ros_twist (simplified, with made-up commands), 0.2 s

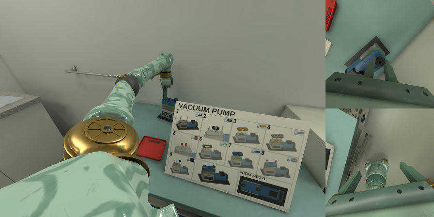R 449 -156 1024, 0 0 -100, 0 -100 0, 110. L 398 709 1000, 0 1 -100, 28 96 1, 24. Base. Head 67 33. Camera 118 83 1352, 33 77 -55, 92 -39 0

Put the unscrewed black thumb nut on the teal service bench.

right_twist: {linear: {x: 0.000, y: 0.000, z: 0.000}, angular: {x: 0.00, y: 0.00, z: 0.00}}
right_gripper: {position: 0.110}
left_twist: {linear: {x: 0.001, y: 0.000, z: 0.000}, angular: {x: -0.03, y: -0.04, z: 2.20}}
left_gripper: {position: 0.018}
cmd_vel: {linear: {x: 0.000, y: 0.000}, angular: {z: 0.00}}
head: {pan: 0.00, tilt: 0.00}
